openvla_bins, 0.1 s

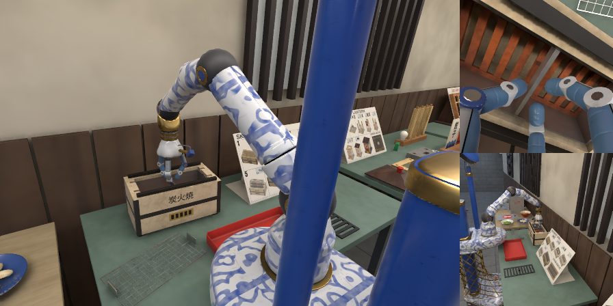R -212 87 981, -4 92 38, -87 15 -47, 25, tips 0 -20 147, 18 10 147, -17 10 147. Base. Camera 625, 5 -92 -38

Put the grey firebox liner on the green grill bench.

128 133 130 128 128 128 44 128 128 128 128 128 128 128 128 128 128 128 128
